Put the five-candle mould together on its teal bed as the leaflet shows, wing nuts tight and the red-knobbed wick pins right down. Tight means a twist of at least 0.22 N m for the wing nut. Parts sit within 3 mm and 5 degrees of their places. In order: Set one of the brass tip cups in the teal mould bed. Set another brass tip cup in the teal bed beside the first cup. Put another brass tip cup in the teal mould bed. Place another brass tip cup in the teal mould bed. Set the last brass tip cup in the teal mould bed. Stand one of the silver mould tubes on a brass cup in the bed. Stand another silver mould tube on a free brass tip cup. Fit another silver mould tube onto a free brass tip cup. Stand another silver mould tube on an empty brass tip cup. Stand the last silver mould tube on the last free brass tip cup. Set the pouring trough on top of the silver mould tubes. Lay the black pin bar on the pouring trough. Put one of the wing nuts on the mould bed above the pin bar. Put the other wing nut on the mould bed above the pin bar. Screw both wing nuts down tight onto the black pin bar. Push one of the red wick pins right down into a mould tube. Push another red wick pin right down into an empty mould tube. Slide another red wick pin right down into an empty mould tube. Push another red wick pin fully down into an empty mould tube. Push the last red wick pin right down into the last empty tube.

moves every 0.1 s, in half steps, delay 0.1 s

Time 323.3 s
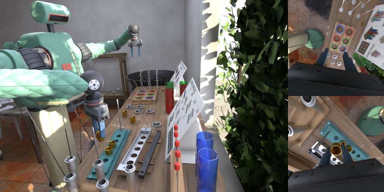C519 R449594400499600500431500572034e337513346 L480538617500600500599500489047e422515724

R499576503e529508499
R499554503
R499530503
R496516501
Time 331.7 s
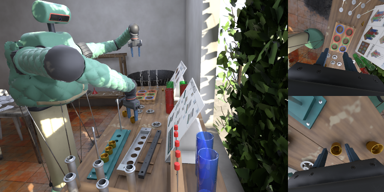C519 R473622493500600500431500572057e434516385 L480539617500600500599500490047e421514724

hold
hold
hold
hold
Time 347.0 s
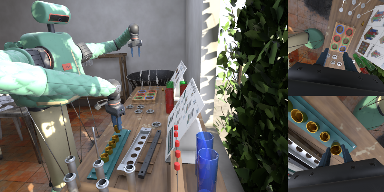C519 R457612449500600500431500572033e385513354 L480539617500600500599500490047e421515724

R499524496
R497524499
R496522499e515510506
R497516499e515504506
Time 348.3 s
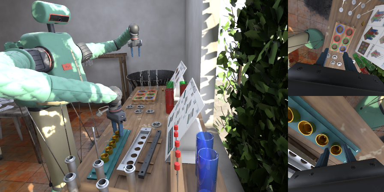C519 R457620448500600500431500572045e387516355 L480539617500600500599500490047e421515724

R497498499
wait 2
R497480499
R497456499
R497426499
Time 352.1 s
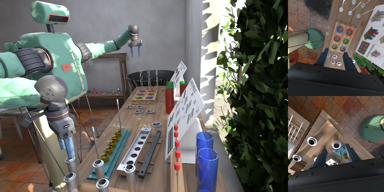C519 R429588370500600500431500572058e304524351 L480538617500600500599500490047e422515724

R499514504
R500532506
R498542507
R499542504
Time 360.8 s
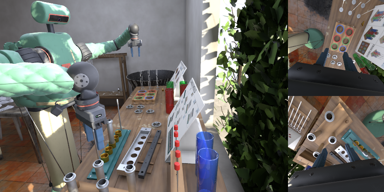C519 R455582365499600500431499572058e331513347 L480538617500600500599500490047e422515724

R499530490499500498500
R499514496
R498504501
hold
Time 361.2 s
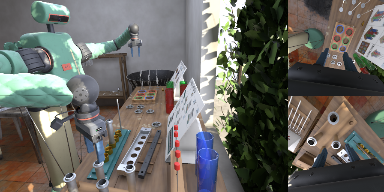C519 R455588362500600500431500572058e330515347 L480538617500600500599500489047e422515724

R499498503
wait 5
R499496503
hold
R499496503
hold
hold
R498514501
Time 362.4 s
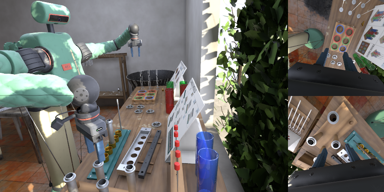C519 R455588362500600500431500572058e331515347 L480538617500600500599500490047e422515724

R499532503
R499542503
R501540502
R500530500
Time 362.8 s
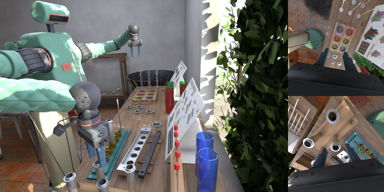C519 R456594363500600500431500572058e332516346 L480538617500600500599500490047e422515724

R498516501
R496506501
hold
hold
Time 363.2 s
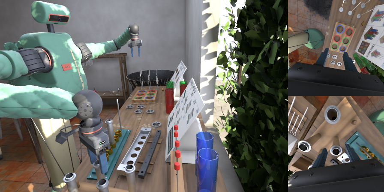C519 R456599362500600500431500572058e333517346 L480538617500600500599500490047e422515724

R499496503500500500465
hold
hold
R498496501
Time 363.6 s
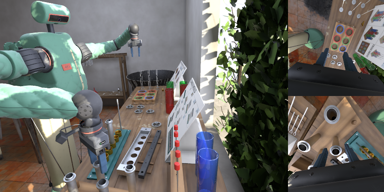C519 R456599363500600500431500572043e333517346 L480538617500600500599500490047e422515724

hold
hold
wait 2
R498478501e511488501
R499456503
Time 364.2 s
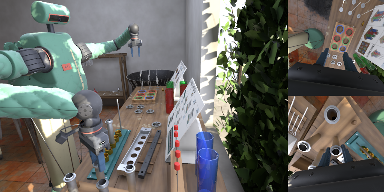C519 R456599362500600500431500572034e333517346 L480538617500600500599500490047e422515724

R497432505
R496420512
R496408527
R496398539
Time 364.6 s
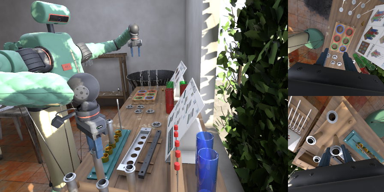C519 R456587363500600500431500572034e331515347 L480538617500600500599500490047e422515724

R494394546
R494392551e515470501
R494390553
R493394555
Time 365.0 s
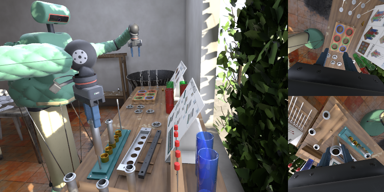C519 R455562374500600500431500572034e330511347 L480538617500600500599500490047e422515724

R491406568
R490426584
R488466597
R489502605e539478502
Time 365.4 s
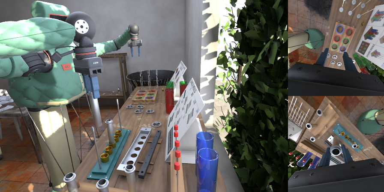C519 R453545389500600500431500572034e334506347 L480538617500600500599500490047e422515724

R488540603e539482502
R491564587
R492586564
R493602542
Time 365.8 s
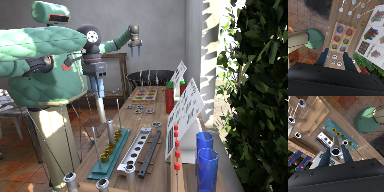C519 R452555409500600500431500572034e340503347 L480539617500600500599500490047e422515724

R496606518e523520499
R496604506e518520498
R496584499e515514499
R496556499
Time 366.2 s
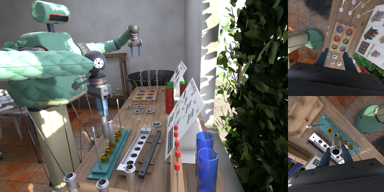C519 R451575413500600500431500572034e344508347 L480538617500600500599500490047e422514724

R498532501
R498518501
hold
hold
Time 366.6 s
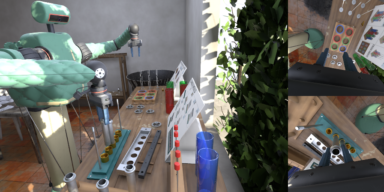C519 R451585413500600500431500572034e345509347 L480538617500600500599500490047e422515724

hold
hold
hold
R497498499
hold
R497498499
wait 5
R499508503
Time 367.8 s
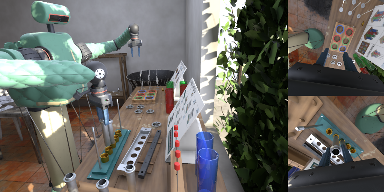C519 R451585413500600500431500572034e345510347 L480538617500600500599500490047e422515724

R499522503
R499530503
R498530501
R496524501
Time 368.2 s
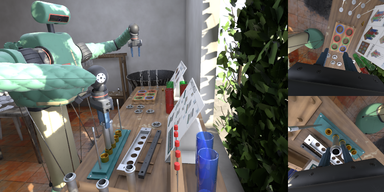C519 R451590413500600500431500572034e346511347 L480539617500600500599500490047e422515724

R496516499
hold
R498498501
hold
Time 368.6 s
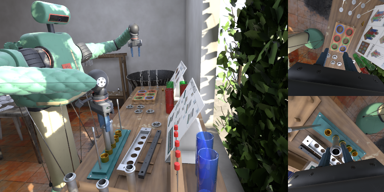C519 R451593413500600500431500572034e346512347 L480538617500600500599500490047e422515724

hold
R498500501500500500514
hold
hold
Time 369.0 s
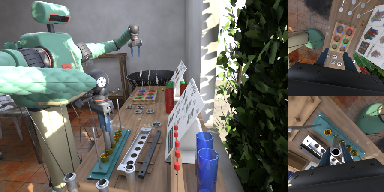C519 R451593413500600500431500572038e347512347 L480539617500600500599500490047e422515724

hold
hold
hold
R497478499
R497456497
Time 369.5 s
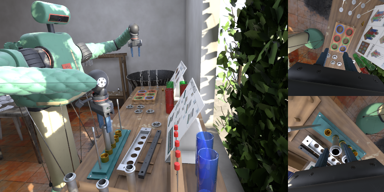C519 R451593413500600500431500572048e347512347 L480539617500600500599500490047e422515724

R493432479e478484499
R489420455500500500510e464488499
R483420430e447498499
R480440414e445510500
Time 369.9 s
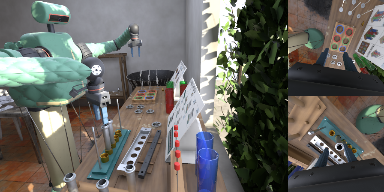C519 R450578407500600500431500572055e340510347 L480539617500600500599500489047e422515724

R476462398e444516502
R476482390e439520501
R476504392
R477516394
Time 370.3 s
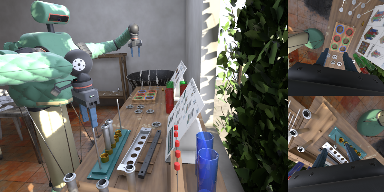C519 R445572385500600501431500572058e326514347 L480538617500600500599500490047e422515724

R475530394
R476536398
R478538404
R479540412
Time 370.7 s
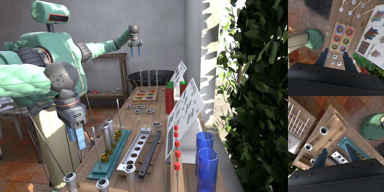C519 R440579363500600501431499572058e316519348 L480538617500600500599500490047e422514724

R484534434
R489528455
R495518479
R496512493
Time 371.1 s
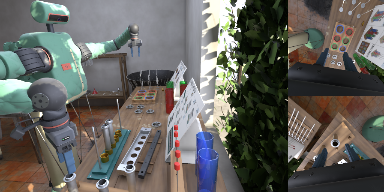C519 R438587349500600500431500572058e312521349 L480538617500600500599500490047e422514724

hold
hold
hold
hold
hold
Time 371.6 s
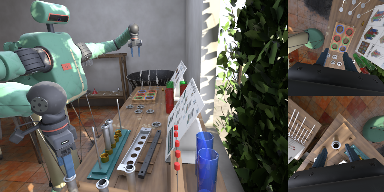C519 R437588349500600500431500572058e311521349 L480538617500600500599500490047e422514724

hold
hold
R499496504
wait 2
R499496503
hold
R499500503
R499514503
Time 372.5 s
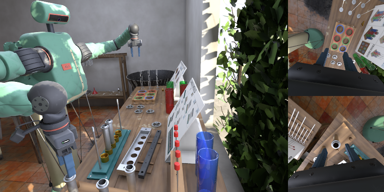C519 R438588349500600500431500572058e312521349 L480538617500600500599500490047e422514724

R499530503
R498540501
R498542501
R498530501
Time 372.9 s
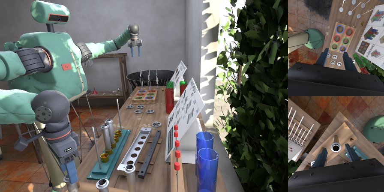C519 R438595349500600500431500572058e312521349 L480538617500600500599500490047e422514724

R499516503
hold
hold
R498496501500500500465
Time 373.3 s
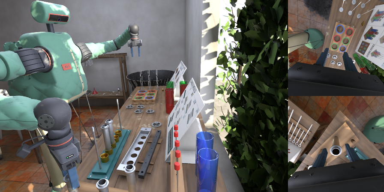C519 R438599350500600500431500572058e313522349 L480538617500600500599500490047e422514724

hold
hold
hold
hold
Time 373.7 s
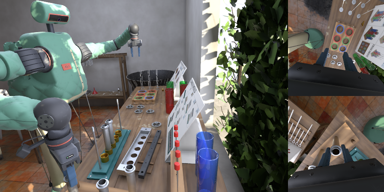C519 R438599349500600500431500572034e313522349 L480538617500600500599500490047e422514724

hold
R499478503
R499458503
R500438506
R500424513
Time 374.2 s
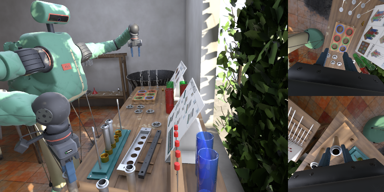C519 R438594349500600500431500572034e313522349 L480538617500600500599500490047e422514724

R504410530
R510406547
R512404555
R512400559
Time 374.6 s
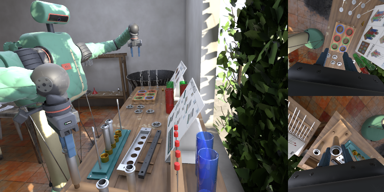C519 R439578355500600500431500572034e313520349 L480538617500600500599500490047e422514724

R512400559e532474496 Le507496496
R512404559e537470496
R513402565e540466495
R513410571e545462495
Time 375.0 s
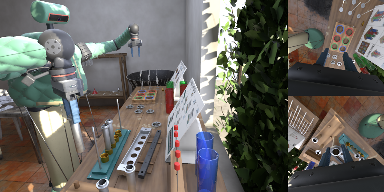C519 R442555369500600500431500572034e317516348 L480539617500600500599500490047e422514724

R515428583
R518450597
R520484603
R520514599
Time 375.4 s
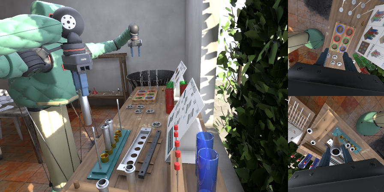C519 R446542387500600500431500572034e327509347 L480538617500600500599500490047e422515724

R515554577
R508586548e529500499
R501604521
R497606505
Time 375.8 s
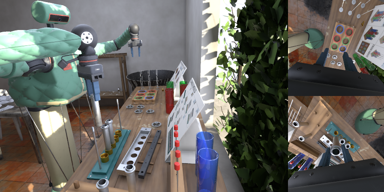C519 R449556401499600500431500572034e335506347 L480539617500600500599500489047e422515724

R497606497
R497598497
R497578499e515512499
R498554501e515504499
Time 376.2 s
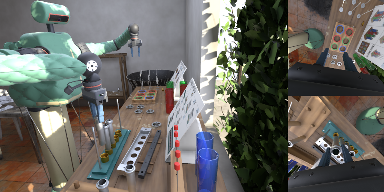C519 R449578401499600500431499572034e336511347 L480538617500600500599500490047e422515724

R499530503499500498500e513500500
R496514501
R496506501
hold
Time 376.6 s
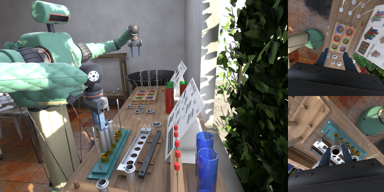C519 R449584401500600500431500572034e337512346 L480539617500600500599500490047e422515724

hold
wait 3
R497496499
hold
hold
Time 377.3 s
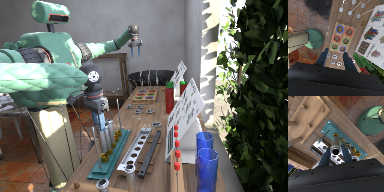C519 R449585401500600500431500572034e337512346 L480538617500600500599500490047e422515724

hold
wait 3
R496510499
R496522499
R498528501
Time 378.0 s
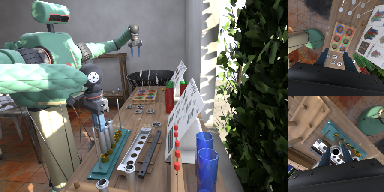C519 R449586401500600500431500572034e336513346 L480538617500600500599500490047e422515724

R498528501
R498524501
R498514501
R498504501
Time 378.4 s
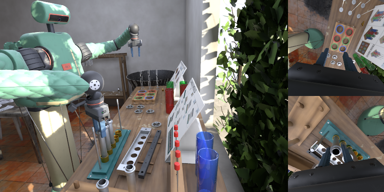C519 R449592401500600500431500572034e337514346 L480538617500600500599500490047e422515724

hold
hold
R498500501500500500514
hold
hold
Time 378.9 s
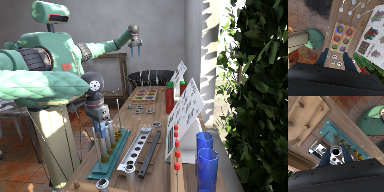C519 R449593401500600500431500572034e337514346 L480538617500600500599500490047e422515724

hold
hold
hold
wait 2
R498480501
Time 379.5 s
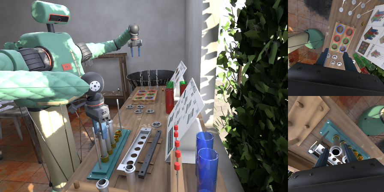C519 R449593401500600500431500572048e338514346 L480538617500600500599500490047e422515724

R499462498
R508438485
R518422471500500500510e511478503
R531422454
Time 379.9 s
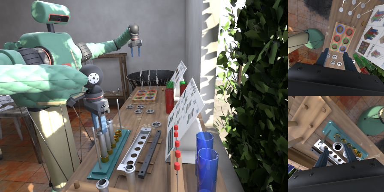C519 R451584399500600500431500572048e336513346 L480538617500600500599500490047e422515724

R543434439
R549462427
R555486418
R553510419e543488502
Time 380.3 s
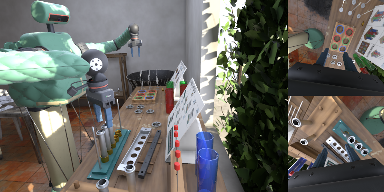C519 R460573385500600500431500572058e339510347 L480539617500600500599500490047e422515724

R555524418e545490502
R554530421e552492504
R553534419
R551534426
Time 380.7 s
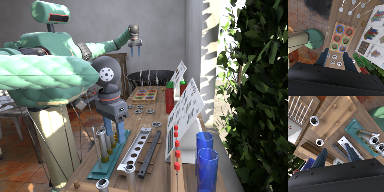C519 R472578367500600501431499572058e347508347 L480539617500600500599500489047e422515724

R543534435
R532530451
R520524466
R509516484
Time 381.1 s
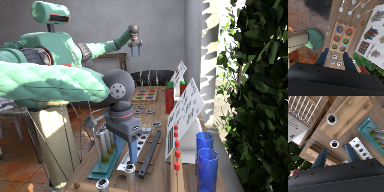C519 R481585355500600501431499572058e355509348 L480539617500600500599500489047e422515724

R503510495
hold
hold
hold
hold
